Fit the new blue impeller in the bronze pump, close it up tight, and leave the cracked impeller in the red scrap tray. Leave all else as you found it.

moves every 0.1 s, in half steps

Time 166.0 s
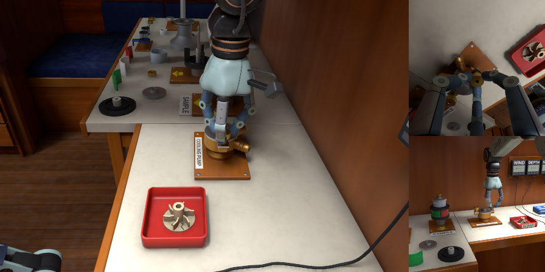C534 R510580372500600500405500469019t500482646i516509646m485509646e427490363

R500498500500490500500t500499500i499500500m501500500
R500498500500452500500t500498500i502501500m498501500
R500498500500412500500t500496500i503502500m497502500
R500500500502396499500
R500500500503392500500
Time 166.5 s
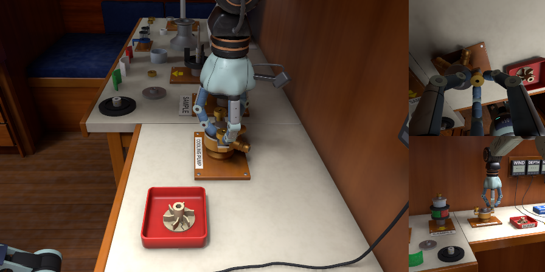C534 R510579372500600500436500423027t500478646i519511647m482510647e427490363

R499500498501390502500i501500500m498501500
R500502500500388500500i501500500
R500500500500392500500
R500500500501392502500t500499500
R500500500501392502500
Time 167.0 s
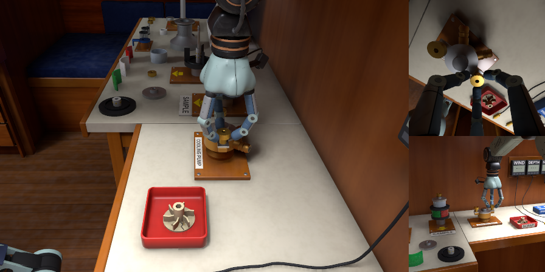C534 R510579372500600500524500403029t500477646i520511647m480511647e427490363

R500500500500388500500
R500500500502390499500
R500500500501392502500
R500500500501390502500
R500500500500390500500
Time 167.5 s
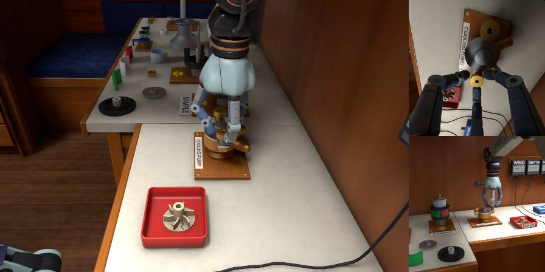C534 R510580372500600500598500482030t500476646i520511647m480512647e427490363

R500500500502390499500
R500500500501392502500
R500500500501390502500
R500500500500390500500
R500500500500390500500
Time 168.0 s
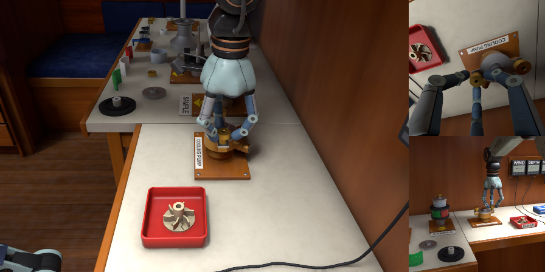C534 R510579372500600500564500577030t500476646i520511647m480512647e427490363

R500500500500390500500
R500500500501392502500
R500500500501392502500
R500500500502392499500
R500500500502392499500
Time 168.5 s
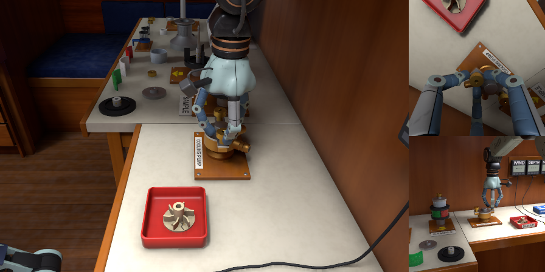C534 R510580372499600500477500597030t500476646i520511647m480512647e427490363

R500500500500388500500
R500500500500390500500
R500500500500392500500
R500500500500398500500
R500500500501438502500
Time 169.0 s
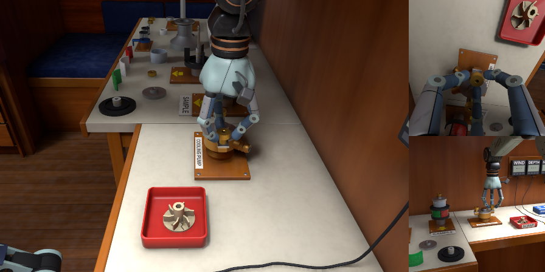C534 R510579372500600500402500520030t500476646i520511647m480512647e427490363

R500500500501476502500
hold
hold
R500500500499502498500t500504500i495497500m504498500
hold
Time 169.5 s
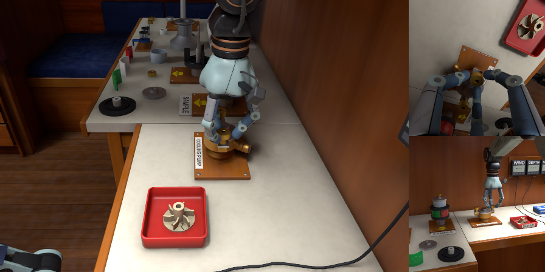C534 R510580372500600500401500510029t500477646i519511647m481511647e427490363

R500500500500502500500t500504500m504497500
R500500500500506500500t500504501i499500500m504497500
R500500500500512500500t500499500i498499499m501500500
R500500500500524500500t500504498i492495496m507496497
R502502499500558500500t500508495i486492493m511493493
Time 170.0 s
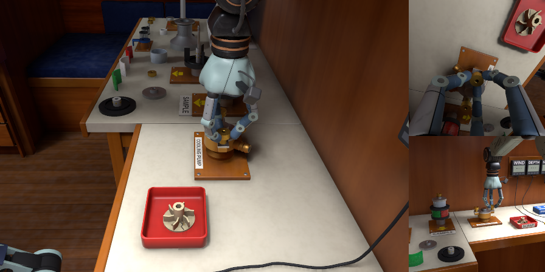C534 R510579372500600500402500521022t500480647i517509647m484510647e427490363

R502500499500592500500t500509496
R500500500500606500500i486494493m511492493
R500500500499608498500t500509496i485493492m513491493
R500498500499608498500t500511495i483492491m514491492
R500498500500608500500m515490492
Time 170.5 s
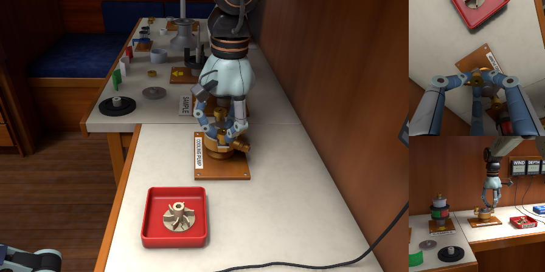C534 R510580372500600500461500592020t500481646i516508646m485509646e427489363

R502500499500606500500i483492491
R500500500500608500500
R500498500500608500500
R500500500500608500500
R500500500500610500500
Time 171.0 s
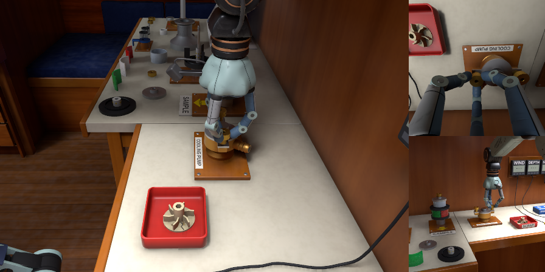C534 R510580372500600500558500581020t500481646i515508646m485509646e427490363

R500498500500608500500
R500500500498608501500
R500500500498610501500
R500500500500608500500
R500500500499608498500
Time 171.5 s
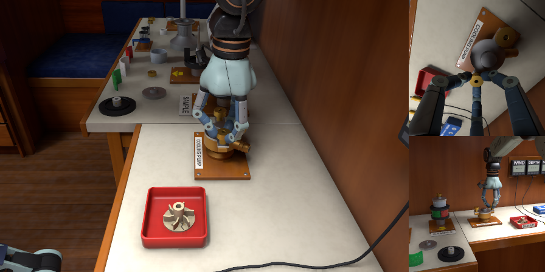C534 R510580372500600500600500492020t500481646i515508646m485509646e427490363

R500500500499610498500
R498500501500608500500
R498500501500608500500
R500500500500608500500
R500500500500610500500
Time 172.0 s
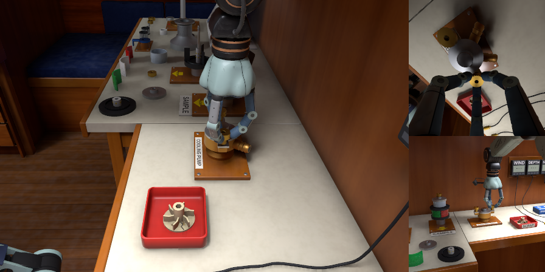C534 R510580372500600500544500410020t500482646i515508646m485509646e427490363

R498500501499610498500
R498500501499608498500
R501500502500608500500
R501500502500608500500
R501500502500608500500
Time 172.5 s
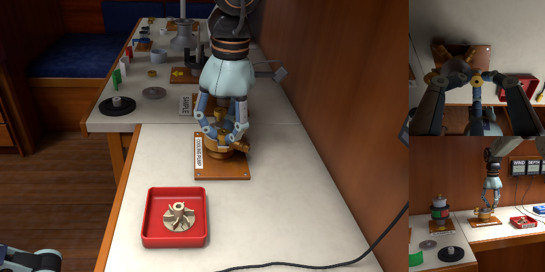C534 R510580372500600500446500416020t500482646i515509646m485509646e427490363

R501500502500608500500t500511495i484492492m516490491
R501500502500602500500
R501500502500562500500
R500500500500522500500
hold
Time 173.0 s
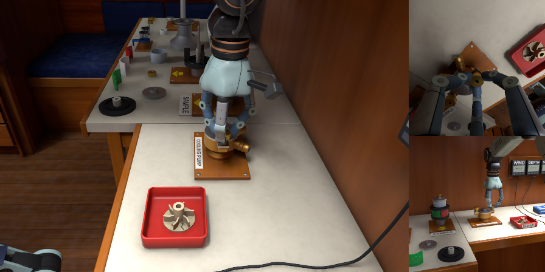C534 R510580372500600500405500470020t500482646i515509646m485509646e427490363

Rt500509496i486493493m513491492
Rt500507497i488495495m511492494
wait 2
R501502502
hold
Rt500508496i487494493m512492493
Rt500509496i486493493m513491492
Rt500511495i484492491m515490491
Rt500505498i492496496m508495496
Rt500499500i500500501m500500501
R501500502500474500500t500498500i502501500m498501500
R500502500500430500500t500496500i503502500m497502500
R500502500500400500500
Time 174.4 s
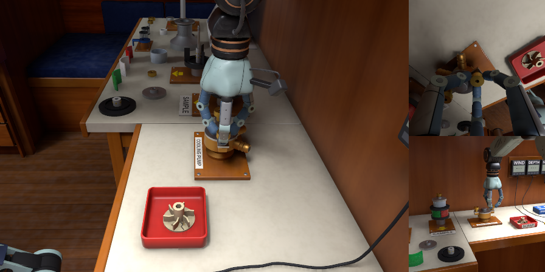C534 R510580372500600500415500447025t500479646i518511647m483510647e427490363

R502500499500390500500t500499500
R500500500500390500500i502501500m498501500
R500500500500390500500t500500501
R500500500500390500500t500499501
R500500500501390502500
